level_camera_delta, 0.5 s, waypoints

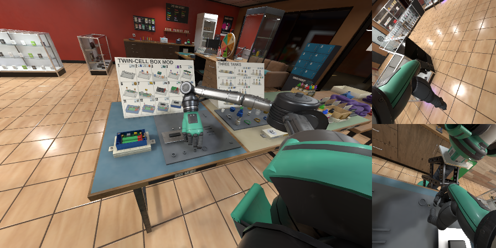R 83 364 363, 18 98 -3, 5 -3 -100, 7, tips 18 31 107, 18 63 108, 6 43 74, -10 40 66, -21 39 60. L -541 95 -6, 0 100 0, 95 0 -31, 96, tips 15 12 123, 21 -106 124, 4 -106 125, -13 -107 122, -28 -104 102. Base. Head -40 30. Camera 393, 6 59 81, 100 -9 0

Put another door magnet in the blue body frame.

R510507496501465496499t500500501i500500500m500500501r500500500l500500500 L500500500500501500500
